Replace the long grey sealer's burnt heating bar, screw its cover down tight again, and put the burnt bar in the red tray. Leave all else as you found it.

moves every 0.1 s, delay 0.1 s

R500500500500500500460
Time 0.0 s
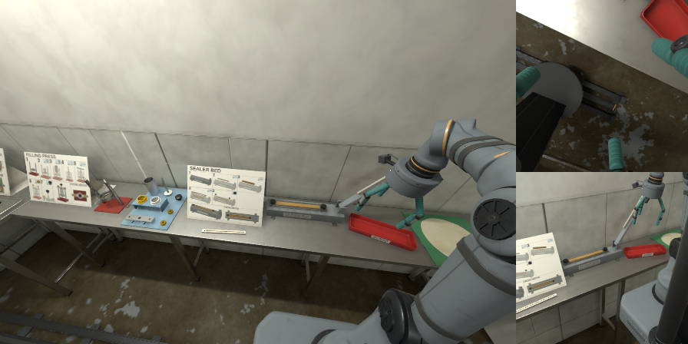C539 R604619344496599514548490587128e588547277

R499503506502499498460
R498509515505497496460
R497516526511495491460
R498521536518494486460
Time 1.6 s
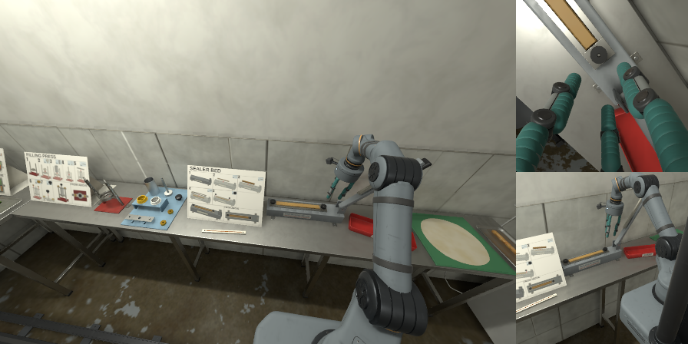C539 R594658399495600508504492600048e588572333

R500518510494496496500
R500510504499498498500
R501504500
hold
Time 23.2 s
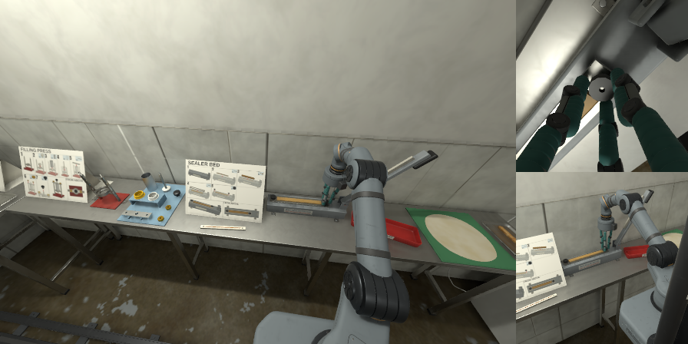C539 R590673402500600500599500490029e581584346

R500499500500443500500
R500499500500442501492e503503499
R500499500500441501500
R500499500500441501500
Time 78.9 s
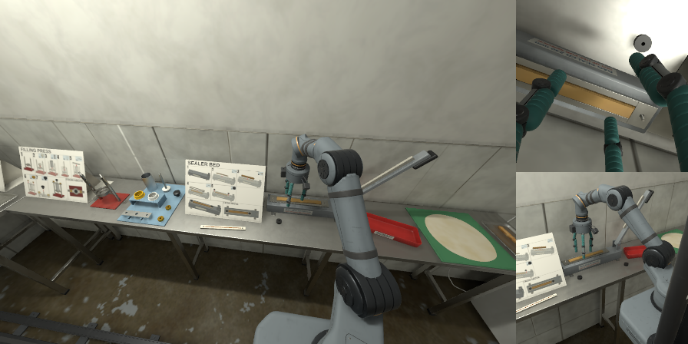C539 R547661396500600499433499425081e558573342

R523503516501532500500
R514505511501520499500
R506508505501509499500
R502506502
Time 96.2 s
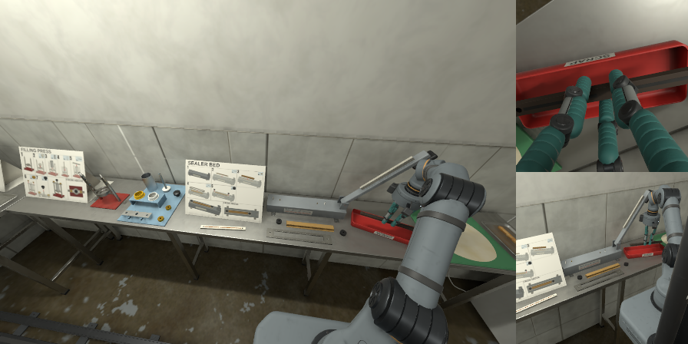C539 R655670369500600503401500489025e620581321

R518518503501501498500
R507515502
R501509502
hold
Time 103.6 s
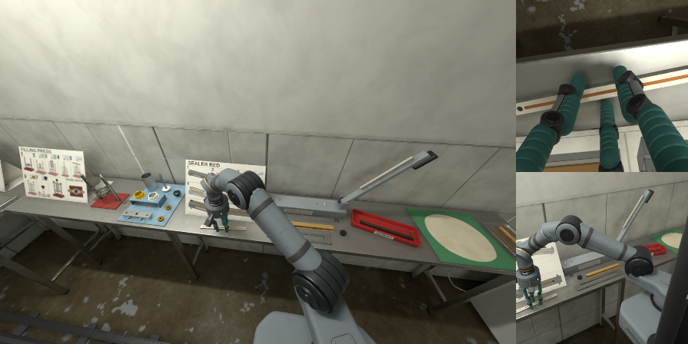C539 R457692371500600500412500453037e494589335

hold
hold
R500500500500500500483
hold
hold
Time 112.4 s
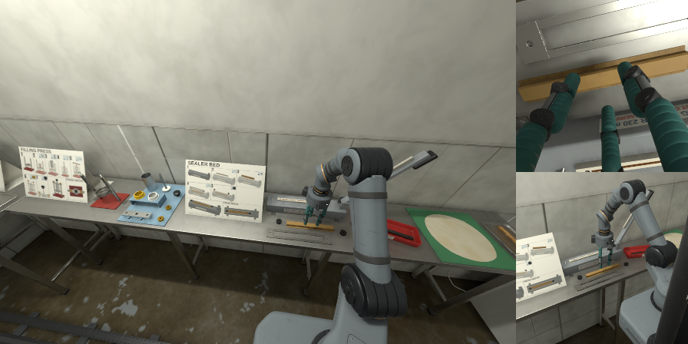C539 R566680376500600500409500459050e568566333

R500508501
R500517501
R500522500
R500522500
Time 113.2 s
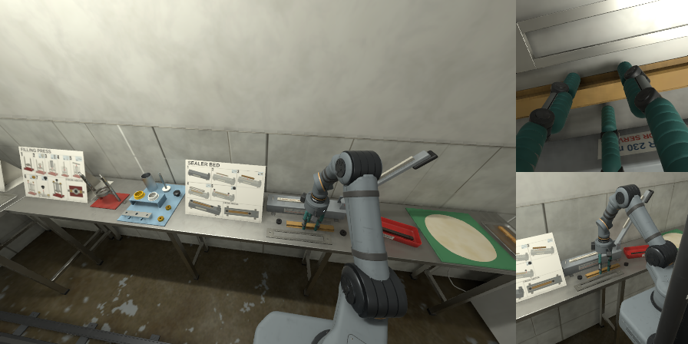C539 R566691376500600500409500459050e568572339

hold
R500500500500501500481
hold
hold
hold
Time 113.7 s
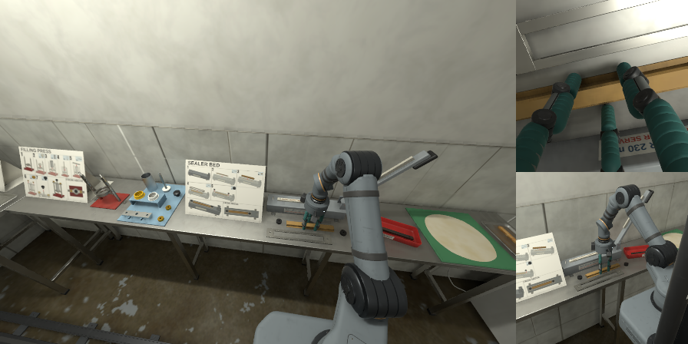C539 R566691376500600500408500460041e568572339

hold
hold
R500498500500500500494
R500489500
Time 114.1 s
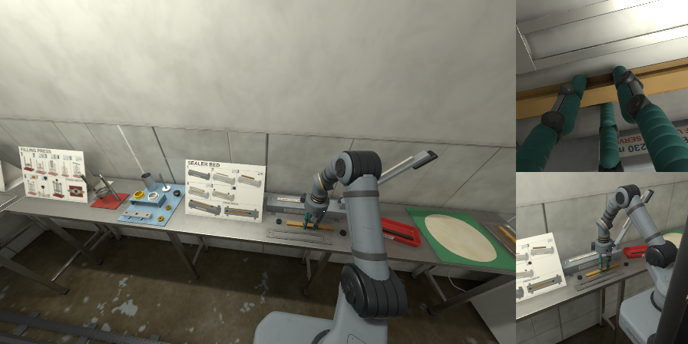C539 R566691376500600500408500460036e568571339

R500477501
R498463506
R495454513
R489459525
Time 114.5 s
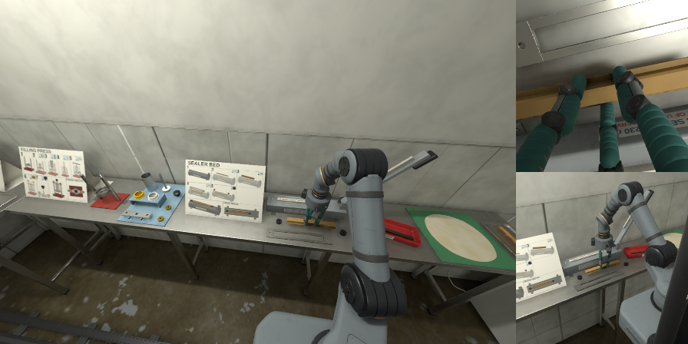C539 R566679378500600501408500460036e568565333

R485471537
R482487545
R482497547
R484503539
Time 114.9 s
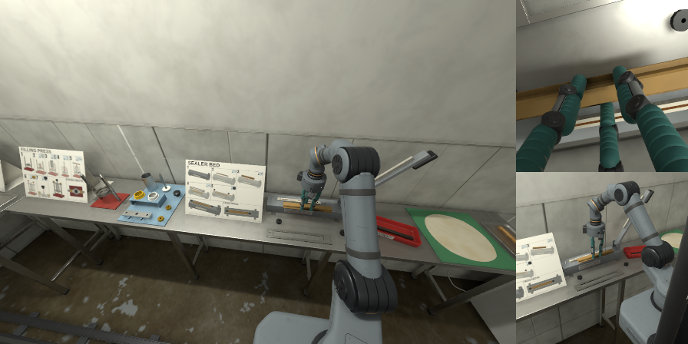C539 R559669393500600499408499460036e561572342

R488505529
R494506517
R498507508
R499505502
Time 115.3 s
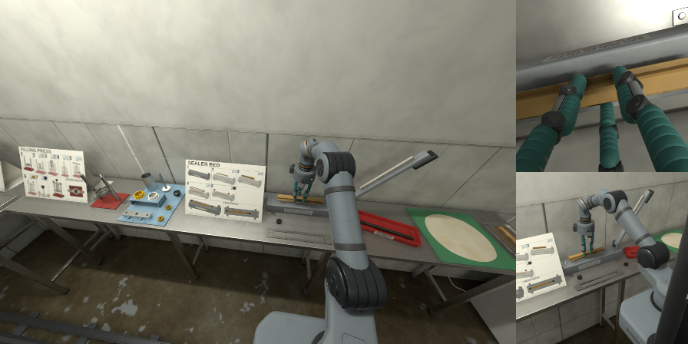C539 R555671404500600500408500460036e558579348

R500502500
R500500500
hold
hold
R500502500
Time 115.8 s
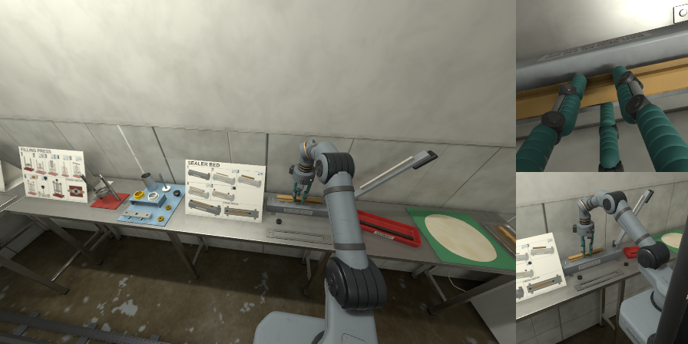C539 R554672404500600500408500460036e558579348

R500503500
R500504499
R500504499
R500505500
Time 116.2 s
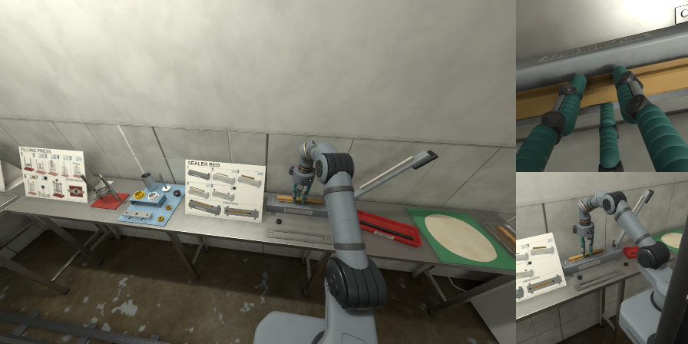C539 R554673404500600500408500460036e558580349

R500505500
R500504500
R500504500
R500505500
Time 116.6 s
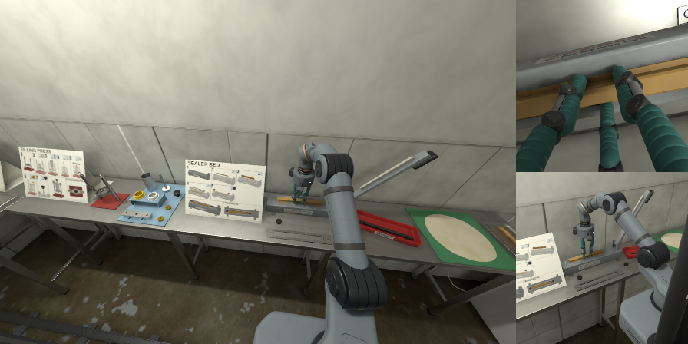C539 R554675404500600500408500460036e558580349

R500505500
hold
hold
R500502500500500500512
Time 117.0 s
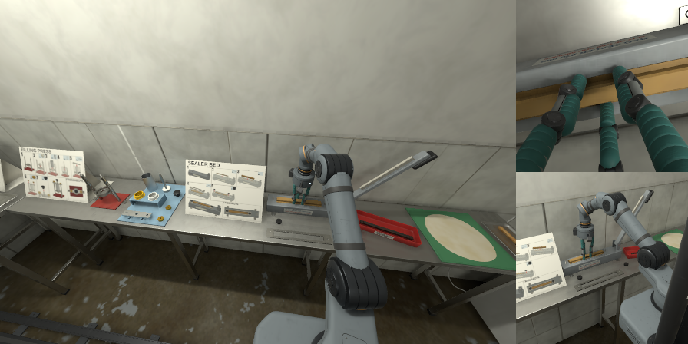C539 R554676404500600500408500460036e558581350

hold
hold
hold
hold
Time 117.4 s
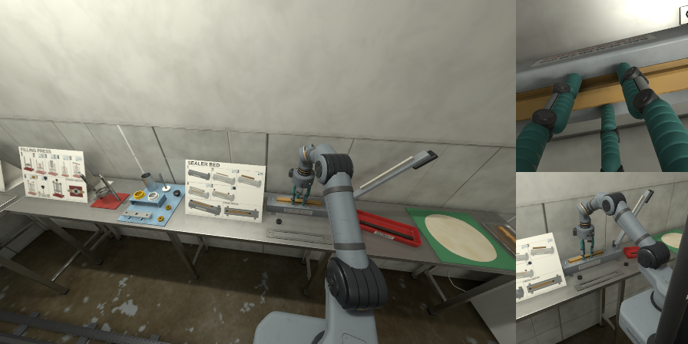C539 R554677404500600500408500460048e558581349

hold
R500491499500500500532
R499482494
R498480478
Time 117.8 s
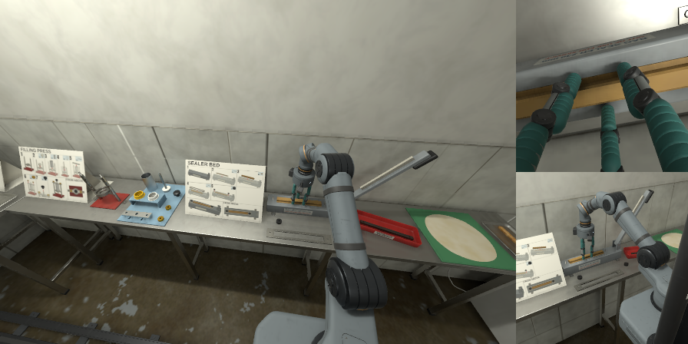C539 R554673403500600500408500460053e558578347

R496484461
R494489447
R493495438
R493502436
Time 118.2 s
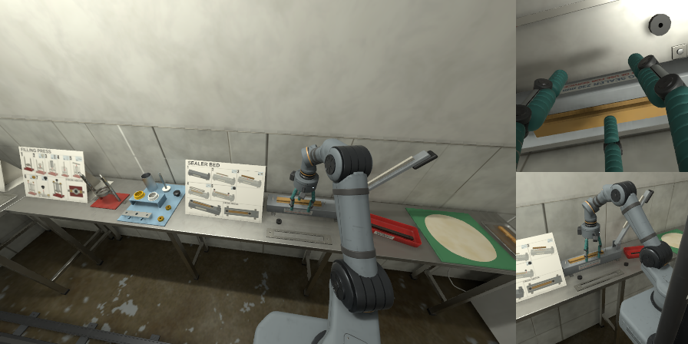C539 R552668382500600502408501460080e560563332

R494508440
R495515452
R497520467
R498520483498499500500
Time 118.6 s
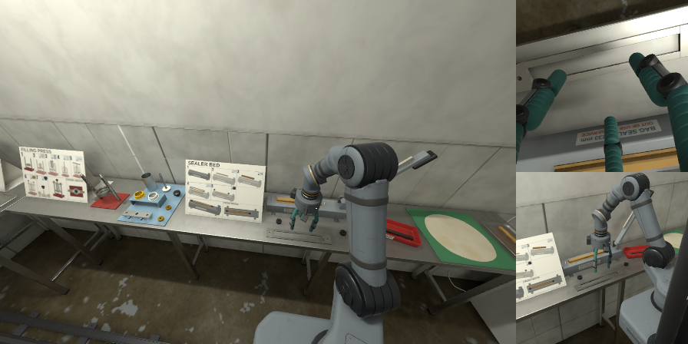C539 R551674362500600502408501460080e560557322

R499515494
R500508500
hold
R500500500
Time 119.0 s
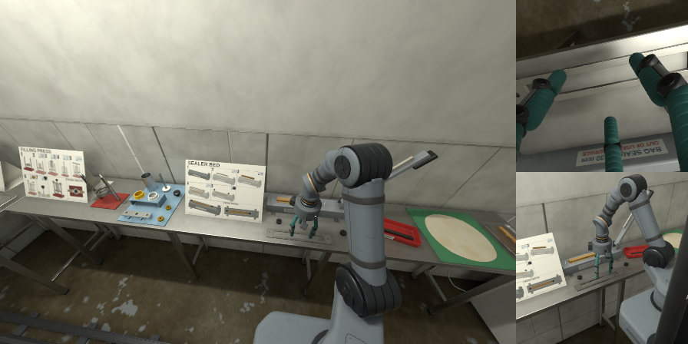C539 R551678360500600500409500459080e559558324

hold
R499502500
R499510501500501500500
R499520501
R499527501e499516516
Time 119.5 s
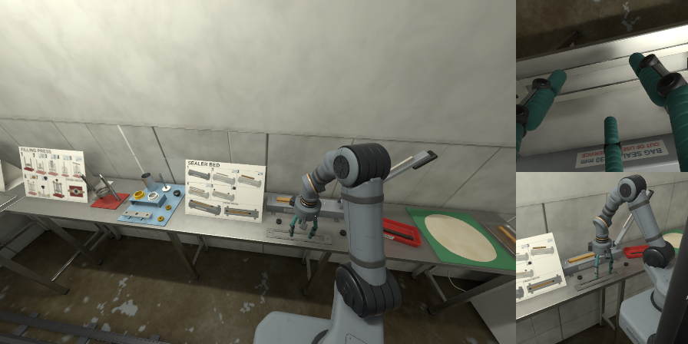C539 R550681360500600500408500460080e558561328

R499528500
R500521500
R500513500
R500506500
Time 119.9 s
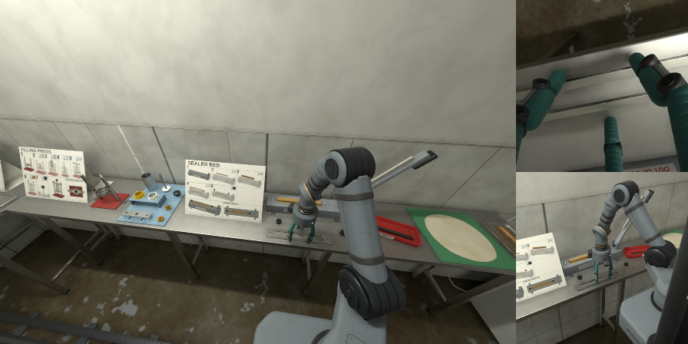C539 R550691360500600500408500460080e557566332

hold
hold
hold
R499500500500501500482
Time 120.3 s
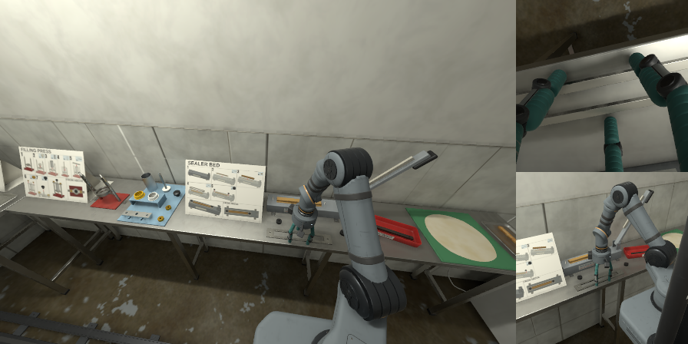C539 R550692360500600500408500460080e557567333

hold
R500500500500500500500
hold
hold
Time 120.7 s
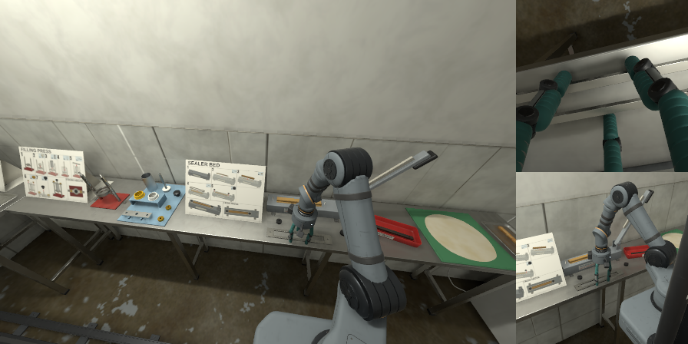C539 R550692360500600500408500461069e557567333

hold
R500498500500500500492
R500489500
R500477501500500500504
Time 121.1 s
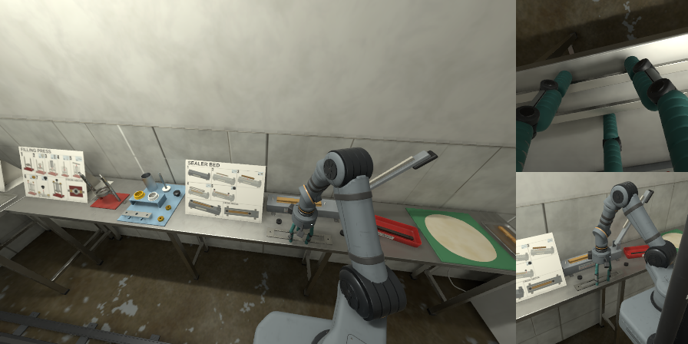C539 R550691360500600500408500461068e558565332

R501462506
R502452513
R504454527
R506463540
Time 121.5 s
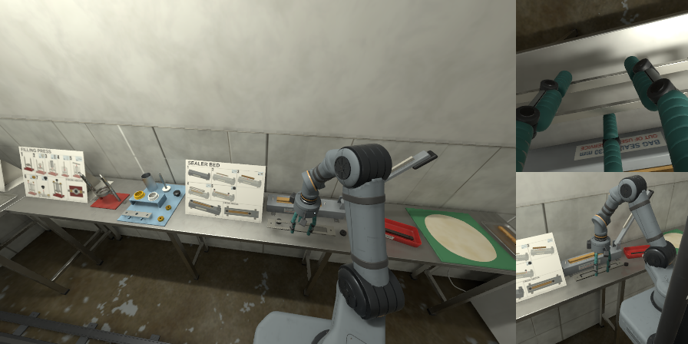C539 R551673367500600500408500461068e560558325

R507477552
R508490558
R509498556
R508501551
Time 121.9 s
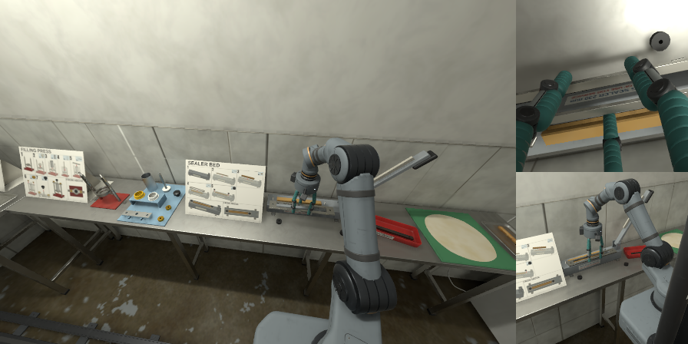C539 R554666389500600498408499461068e560567337

R506503542
R505506531
R503508518
R501508507
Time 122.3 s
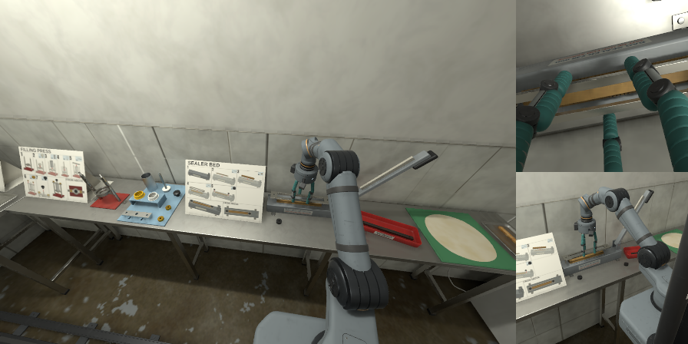C539 R555669402500600499408500461068e559577346

R500504502
hold
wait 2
R500501500
R499502500500499500500
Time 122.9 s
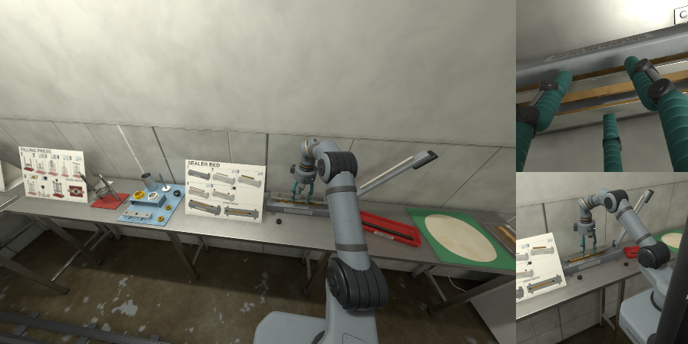C539 R555670403500600500408500461068e559577347

R499504500
R499504500
R500505500
R500505500
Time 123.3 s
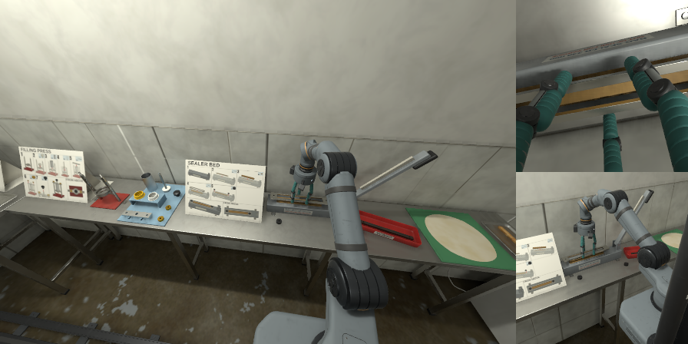C539 R555672403500600500408500460068e559578348

R500505500
R500505500
R500505500
R500505499
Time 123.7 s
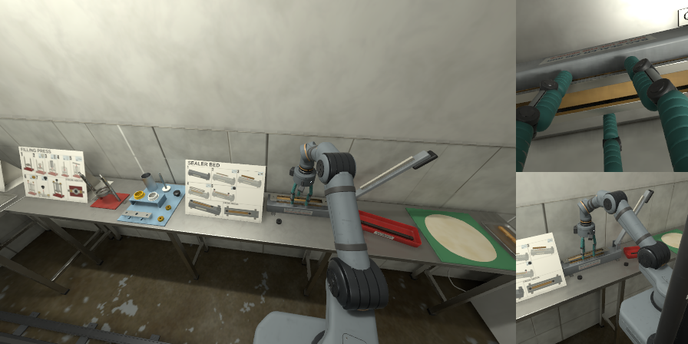C539 R555674403500600500408500460068e559579348

R500504500
R500504500
R500505500
R500505500
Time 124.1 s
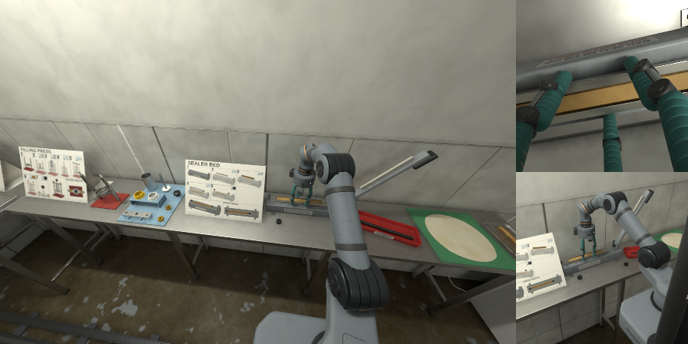C539 R555676403500600500408500460068e559580349

R500503500
hold
hold
R500500501
hold
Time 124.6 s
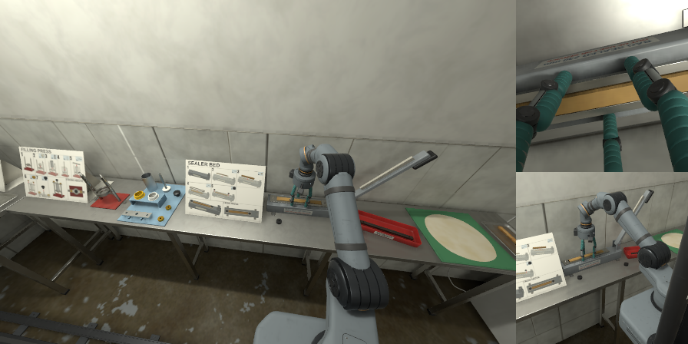C539 R555677403500600500408500460068e559580349

hold
R500500500
R500501500500500500511
hold
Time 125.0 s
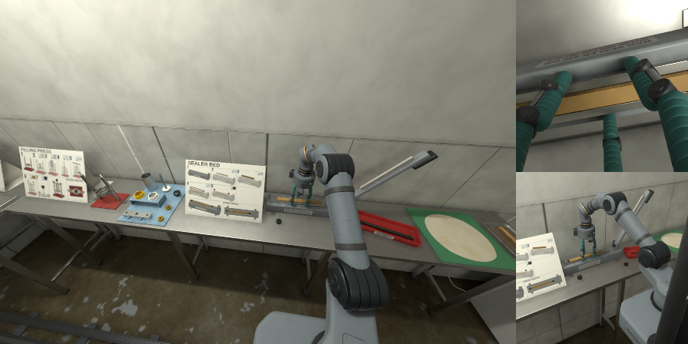C539 R555677403500600500409500460068e559580349

R500500500
hold
hold
R501494499
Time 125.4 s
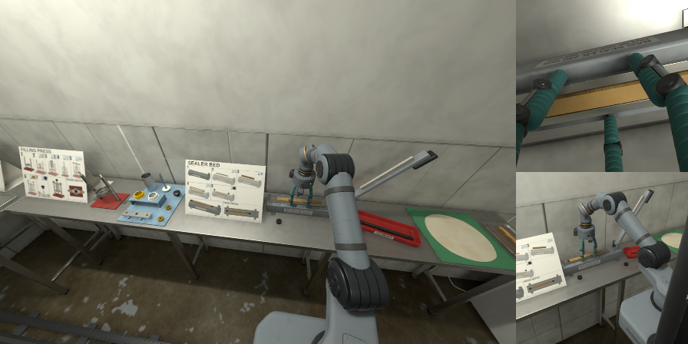C539 R555677403500600500409500460079e559580349

R502485498500499500500
R512480492504493493500
R525480485509486482500
R535483478509479472500
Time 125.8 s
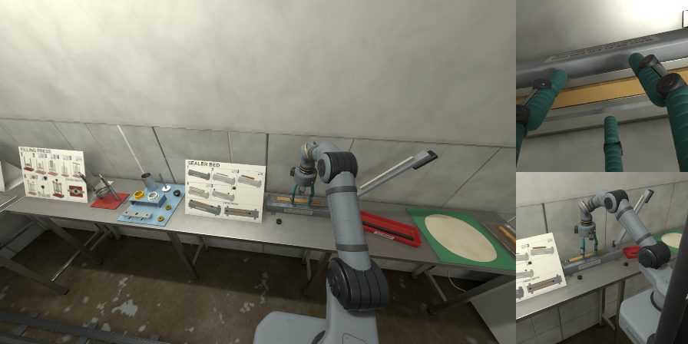C539 R557672402504600503410504456079e559576345

R541487474506475465500
R545492472499473466500
R549495468489471473500
R549498466482473484500
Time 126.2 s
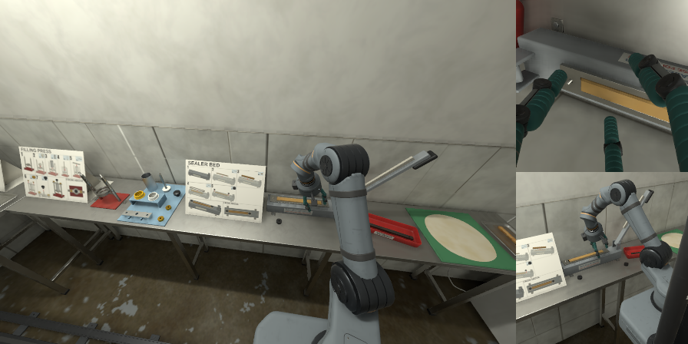C539 R577666390545587521448545427079e556563331

R542502468479477499500
R535505472478480510500
R530508475480481517500
R526512478485482521500
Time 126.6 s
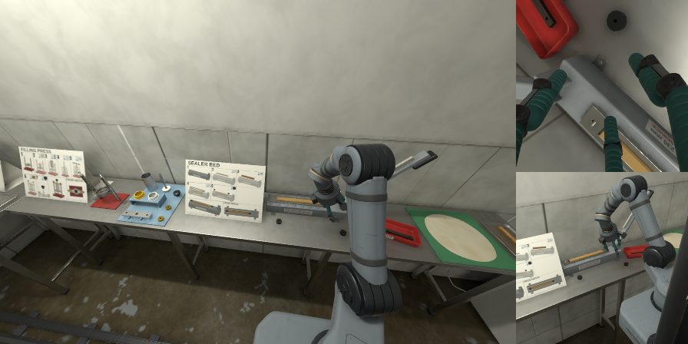C539 R594667377538592510479520404079e570559326

R524514481489483525500e556509490
R521516483492484524500e556516493
R517523486496487518500
R511527491499491510500
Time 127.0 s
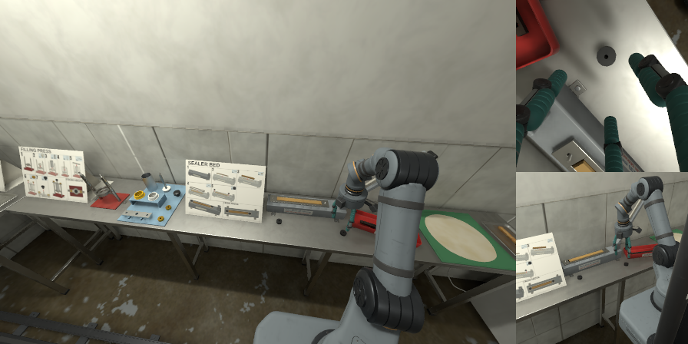C539 R604674370506600500500500400079e590565324

R505522496500495504500
R502514499
hold
hold
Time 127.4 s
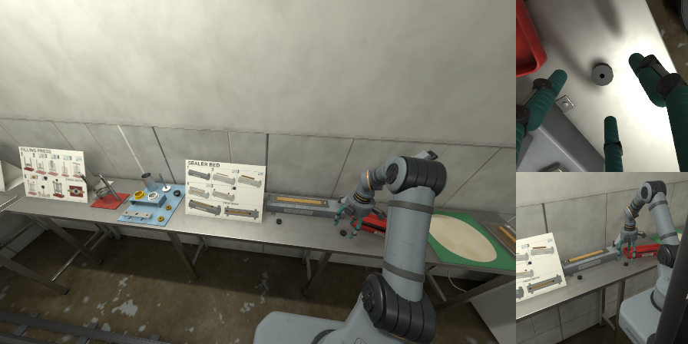C539 R606682368500600499507499400079e594569326

R499500500
hold
R500503500500500500460
R501513500
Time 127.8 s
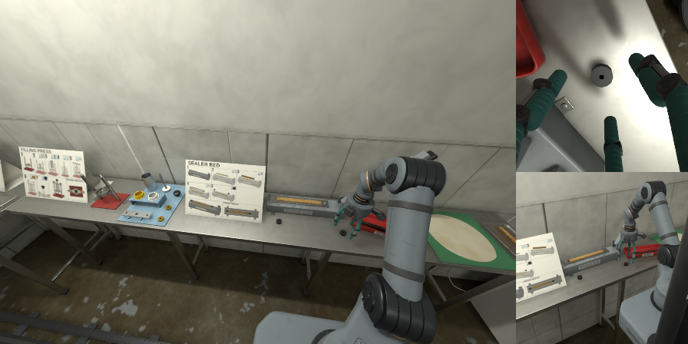C539 R606682368500600500507500400079e594569326

R500522500
R500521501
R500514501
R500506500
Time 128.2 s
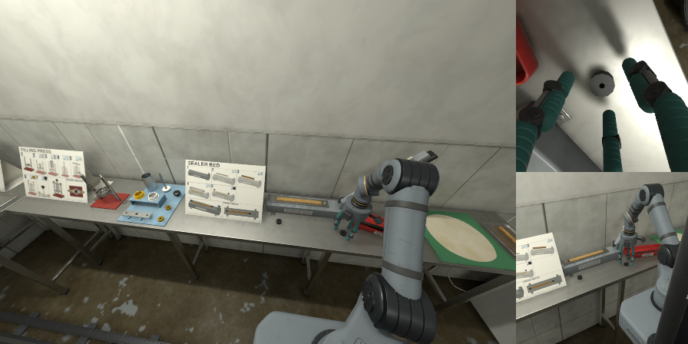C539 R606689368500600499507499400058e595572329

hold
hold
R500500500501500500483
hold
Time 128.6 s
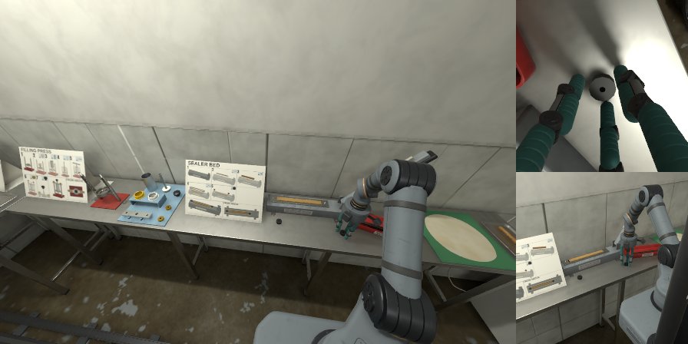C539 R606691368500600500507500400039e596573330

hold
hold
hold
hold
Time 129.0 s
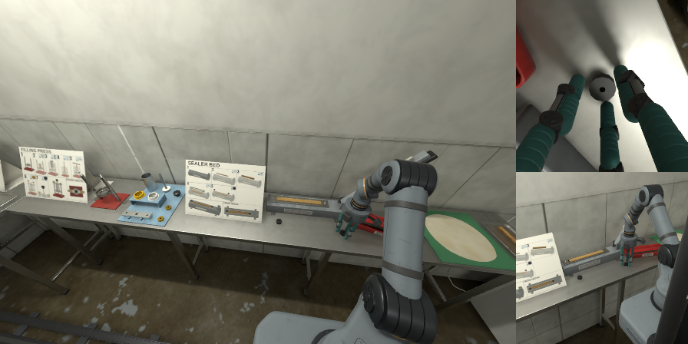C539 R606691368500600501507501400037e596573330

hold
hold
hold
hold
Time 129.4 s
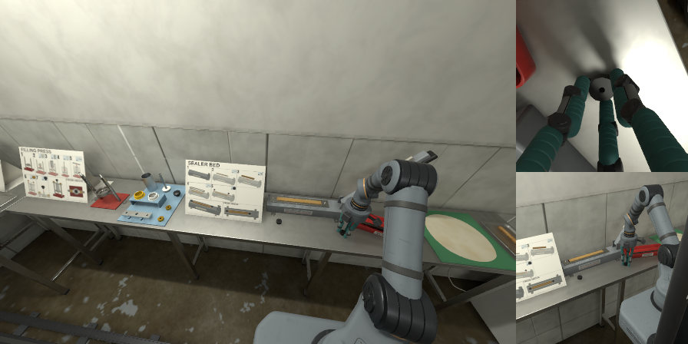C539 R606691368500600501507501400028e596573330

R500500500500500500493
R500492500500500500504
R500481500
R498466502499499500500
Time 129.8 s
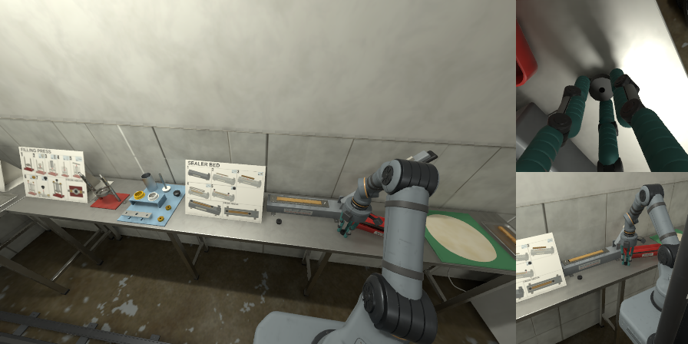C539 R606687368500600501507501400028e595571328

R496453505499497501500
R492451512499493500500
R486459520500489500500
R479473531499483500500
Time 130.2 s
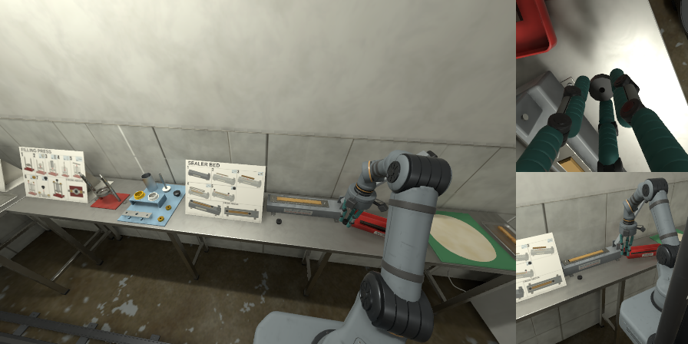C539 R603668373500600501517501401028e590564324

R473488540499477500500
R472497547500474500500
R476500549501474500500
R483501544501477500500
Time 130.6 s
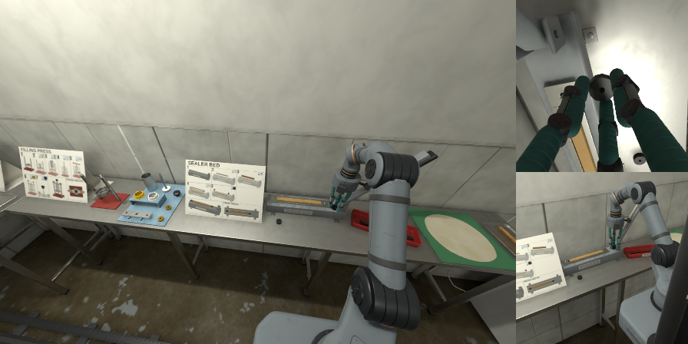C539 R593664388500600499546499411028e585569332

R489501536501482500500
R494503524501488500500
R497505512501494500500
R499504505
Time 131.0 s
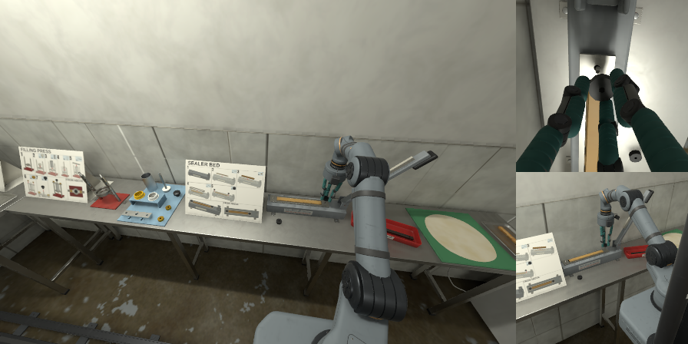C539 R588666401500600499566500425028e580580344

hold
hold
hold
R501501500
R503502500
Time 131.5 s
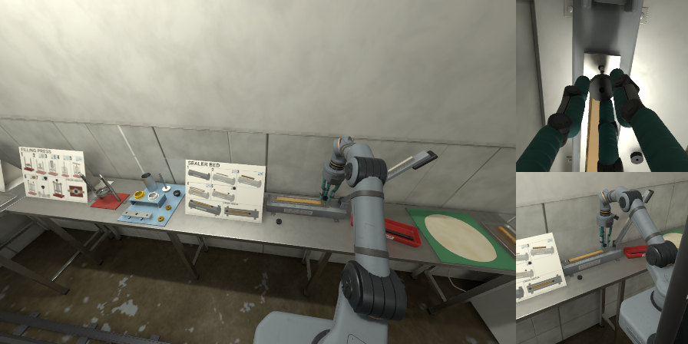C539 R588666402500600500566500425028e580581345

R504503500
R504504500
R504504499
R503504500
